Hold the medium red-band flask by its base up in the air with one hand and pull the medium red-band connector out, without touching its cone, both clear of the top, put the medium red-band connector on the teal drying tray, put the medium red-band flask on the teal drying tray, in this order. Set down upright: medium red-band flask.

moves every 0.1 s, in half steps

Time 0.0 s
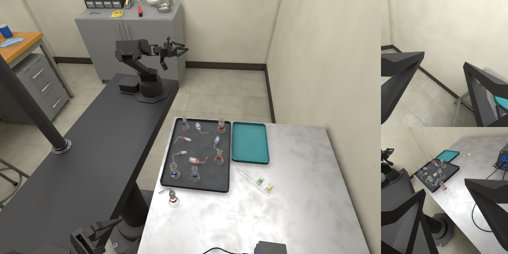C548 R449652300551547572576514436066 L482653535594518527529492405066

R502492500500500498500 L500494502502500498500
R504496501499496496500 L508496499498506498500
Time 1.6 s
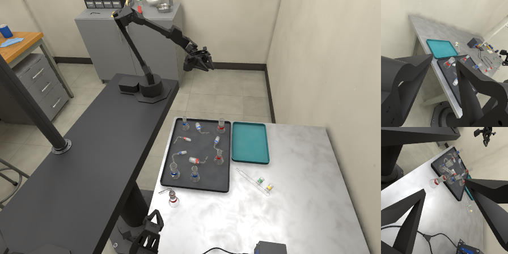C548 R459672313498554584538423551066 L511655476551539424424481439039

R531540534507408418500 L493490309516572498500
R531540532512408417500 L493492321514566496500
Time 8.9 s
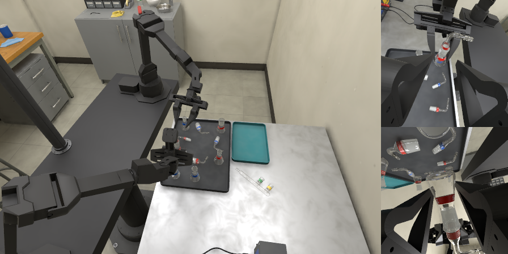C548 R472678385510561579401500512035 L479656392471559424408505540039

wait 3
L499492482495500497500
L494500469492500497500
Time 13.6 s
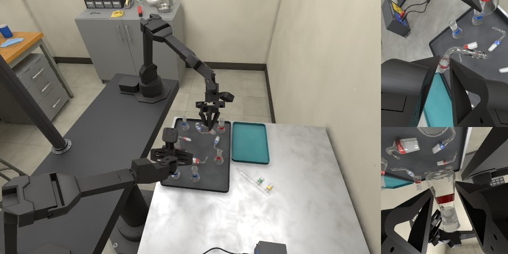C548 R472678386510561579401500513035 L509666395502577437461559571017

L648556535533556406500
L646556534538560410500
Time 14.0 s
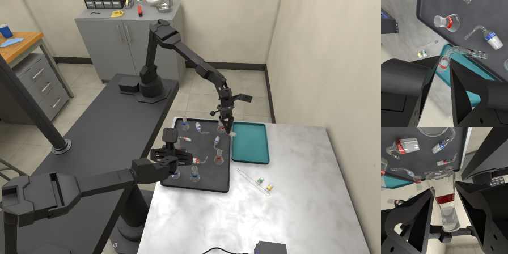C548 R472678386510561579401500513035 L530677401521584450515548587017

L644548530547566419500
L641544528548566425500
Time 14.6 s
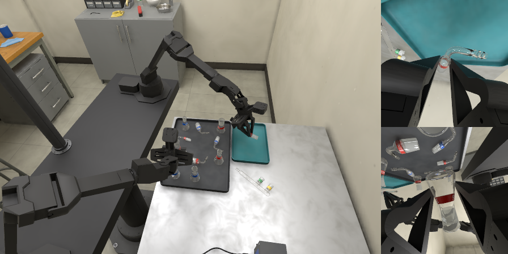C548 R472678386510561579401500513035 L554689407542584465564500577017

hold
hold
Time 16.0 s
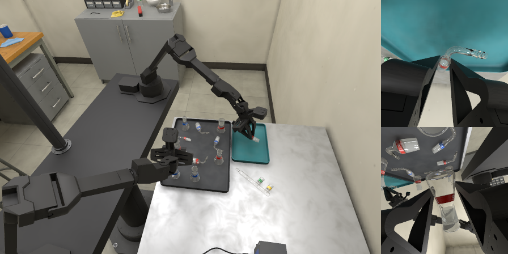C548 R472678386510561579401500513035 L557697409544583466567495574017

L504514499
L506508499
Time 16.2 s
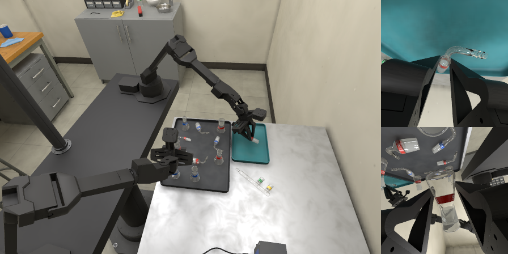C548 R472678386510561579401500513035 L557700409544583466567495574017

L506504499
L506500499
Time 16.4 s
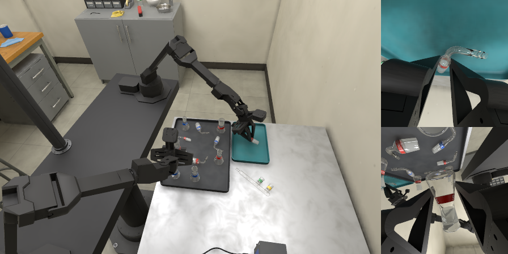C548 R472678386510561579401500513035 L557701409544583466567495574017

hold
hold
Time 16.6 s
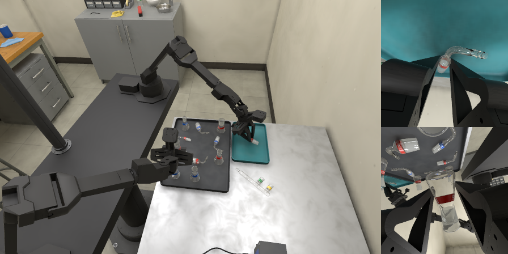C548 R472678386510561579401500513035 L557702409544583466567495574017

L506490499497500496500
hold
hold
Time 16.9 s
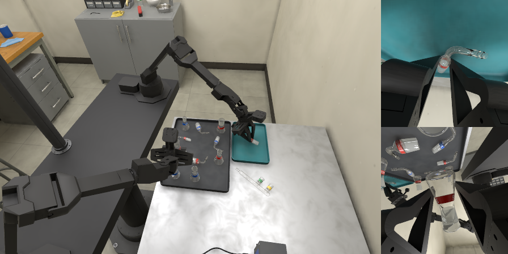C548 R472678386510561579401500513035 L557702409544583466567495574017

L508468499495500495515
L510450497495500493500
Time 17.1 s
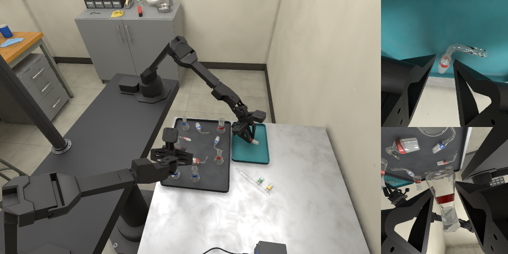C548 R472678386510561579401500513035 L557702409544583466567495574032

L510446497
L512440496493498491500
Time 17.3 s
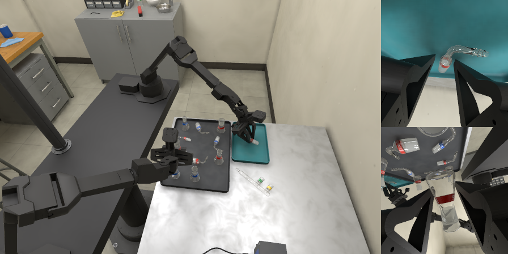C548 R472678386510561579401500513035 L557702409544583466567495574032

L514420496492498489500
L516394498492498487500
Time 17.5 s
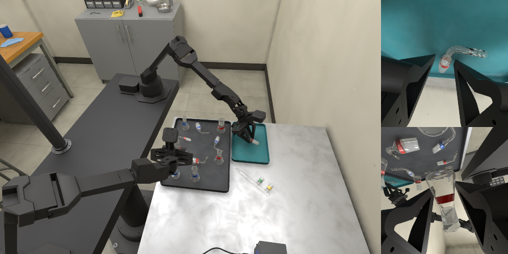C548 R472678386510561579401500513035 L557701409544583466567495574032

L514366498
L502352500492502489500
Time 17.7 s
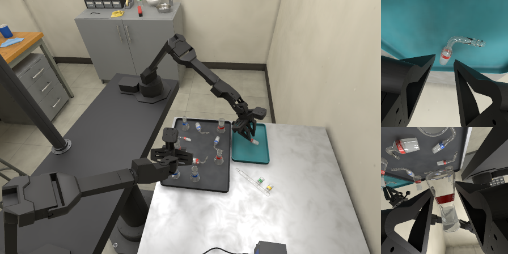C548 R472678386510561579401500513035 L557696409545583466567494574032

L470356490495510493500
L434366479495522497503
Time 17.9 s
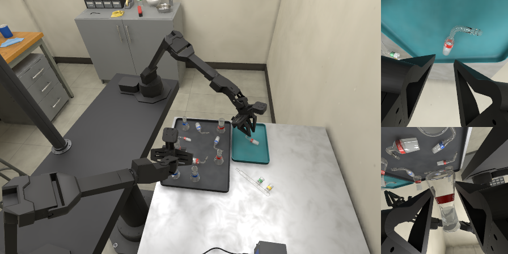C548 R472678386510561579401500513035 L556691409545582465568494573032

L393380469498536498500
L365388461496546499500
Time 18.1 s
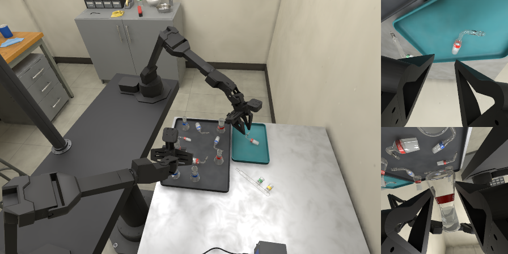C548 R472678386510561579401500513035 L547684407539584462576494565035

L350390455494552499500
L346390453492554497504
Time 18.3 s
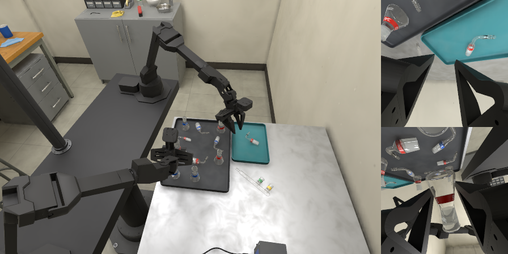C548 R472678386510561579401500513035 L536679404532584457584495554039

L340394452490556497500
L335396451485558496500
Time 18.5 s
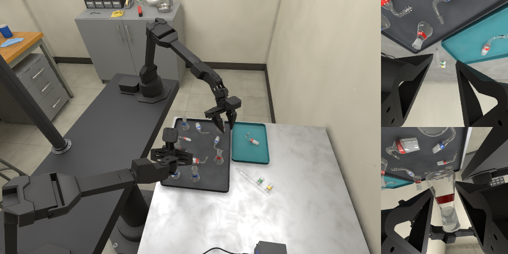C548 R472678386510561579401500513035 L527675402527584453590496544039

L331400451483558494500
L329402452481560493503
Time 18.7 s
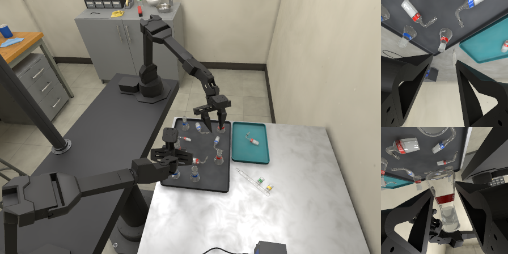C548 R472678386510561579401500513035 L511670397517583446597497525042

L330402454479560491500
L334402455477560491500
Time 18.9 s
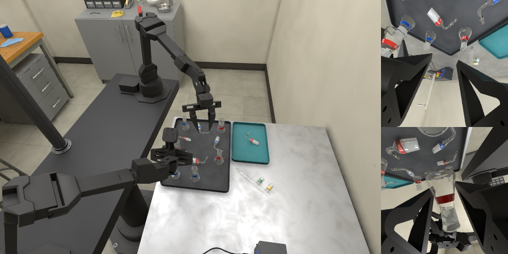C548 R472678386510561579401500513035 L498665393509580441600496509042

L345406459475558492500
L361412463477552491500
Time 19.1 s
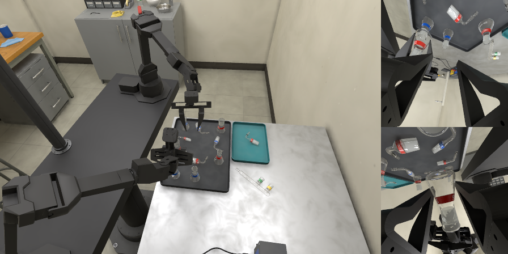C548 R472678386510561579401500513035 L487660390500577436600494493042

L391426471479542493500
L421438481483530494503
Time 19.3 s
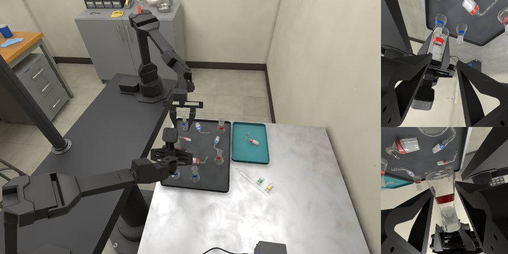C548 R472678386510561579401500513035 L479657387494575434598492482043

L452450489
L473458496490508497500
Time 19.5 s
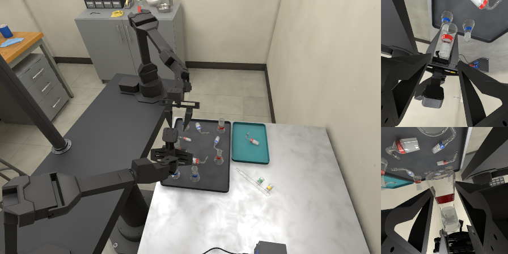C548 R472678386510561579401500513035 L476656387491574433597492478045

hold
hold
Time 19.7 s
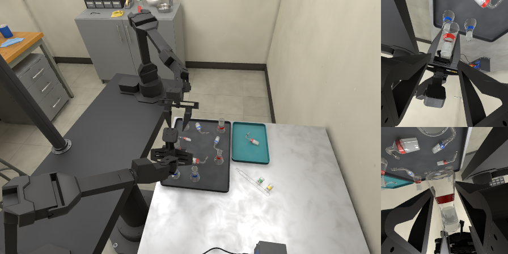C548 R472678386510561579401500513035 L475655386490573433597492477045

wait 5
L498486488498500498500
L500506474500500498500
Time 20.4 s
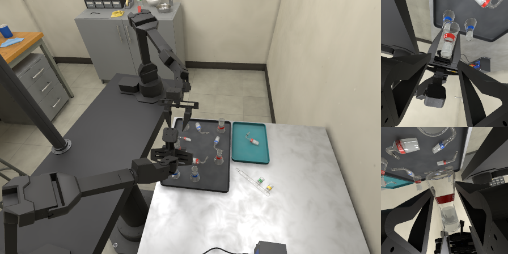C548 R472678386510561579401500513035 L475655386490573433597492477045

L500520458502500498500
L501532447504500499500
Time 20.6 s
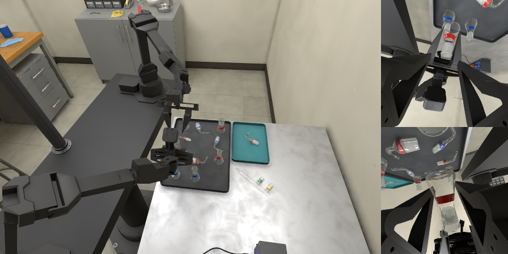C548 R472678386510561579401500513035 L475657384490574434597493477045

L499526450
L498518456
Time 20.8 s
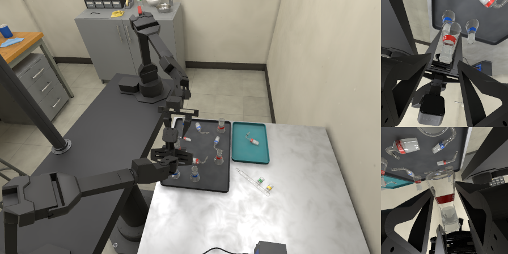C548 R472678386510561579401500513035 L475661381490575435597494477045

L497510464
L498506472
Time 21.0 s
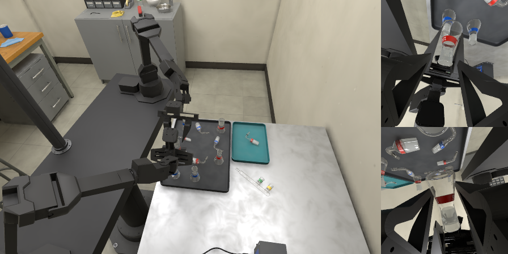C548 R472678386510561579401500513035 L474663379490576436597494477045

L499498478
hold
